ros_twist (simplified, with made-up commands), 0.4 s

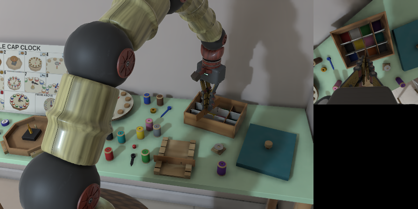R 725 -118 107, -1 1 -100, -43 -90 0, 2. Base. Camera -217 -280 843, 74 29 -61, 33 -94 -5

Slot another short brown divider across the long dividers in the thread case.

twist: {linear: {x: 0.110, y: -0.041, z: -0.006}, angular: {x: -0.01, y: 0.00, z: 0.55}}
gripper: {position: 0.000}
cmd_vel: {linear: {x: 0.000, y: 0.000}, angular: {z: 0.000}}
